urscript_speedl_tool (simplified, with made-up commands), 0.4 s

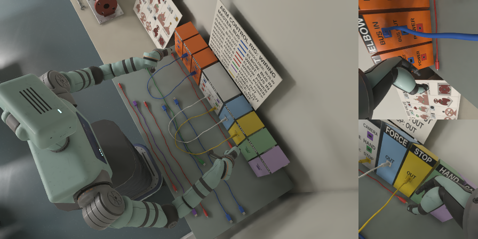R 251 1128 226, -2 96 29, 85 -14 51, 21, tips 12 16 105, 13 62 106, 5 36 63. L -76 1152 810, -19 64 74, -97 0 -25, 17, tips 12 -19 105, 13 -60 106, 6 -37 62. Base. Camera 2058, 1 95 32, 100 -1 0

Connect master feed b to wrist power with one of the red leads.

right: speedl(in_tool([-0.005, 0.045, 0.120, -0.01, 0.01, 0.04]), a=5)
right: rq_move(186)
right: set_thumb([0.000, 0.000, 0.000])
right: set_index([-0.003, 0.002, 0.000])
right: set_middle([0.000, 0.000, 0.000])
left: speedl(in_tool([0.038, -0.075, 0.062, -0.09, 0.01, -0.08]), a=5)
left: rq_move(201)
left: set_thumb([0.000, 0.000, 0.000])
left: set_index([0.000, 0.000, 0.000])
left: set_middle([0.000, 0.000, 0.000])
set_base([0.000, 0.000, 0.000])
